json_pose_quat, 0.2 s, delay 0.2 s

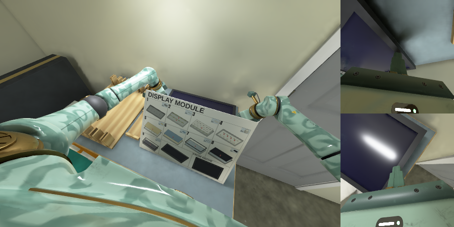R 595 -170 48, 30 30 -90, 70 -71 0, 0. L 599 257 44, 30 -30 -91, 72 70 0, 0. Base. Head 22 51. Camera 107 28 558, 58 24 -78, 37 -93 0
{"right": {"position": [0.595, -0.170, 0.048], "rotation": [0.084, -0.903, -0.370, -0.203], "gripper": 0.000}, "left": {"position": [0.599, 0.257, 0.044], "rotation": [0.200, 0.379, 0.900, -0.082], "gripper": 0.000}, "base": [0.000, 0.000, 0.000], "head": [0.384, 0.892]}

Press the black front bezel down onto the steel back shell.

{"right": {"position": [0.594, -0.171, 0.030]}, "left": {"position": [0.600, 0.257, 0.029], "rotation": [0.200, 0.380, 0.899, -0.082]}}
